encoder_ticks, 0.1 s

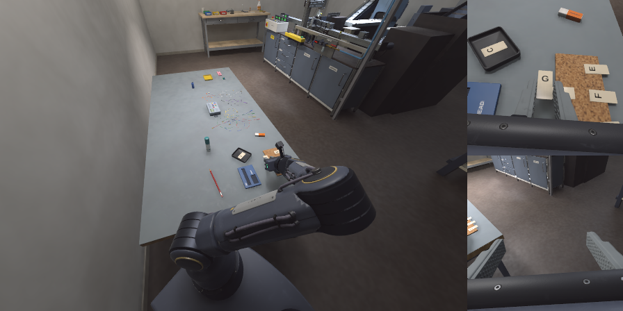R joints 36 -33 -15 133 60 53 73, 323 -333 294, 91 25 -34, 27 -96 1, 110. L joints -56 67 -61 106 139 -23 113, 542 247 58, 45 65 -62, 83 -56 0, 22. Torso joints 497. Camera 32 49 659, 52 43 -74, 64 -77 0
2453,1671,1876,3559,2727,2653,2874,110,1414,2814,1352,3249,3626,1787,3329,22,497

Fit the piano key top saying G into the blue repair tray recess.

2453,1670,1877,3558,2726,2654,2877,110,1359,2804,1352,3311,3635,1783,3348,20,496
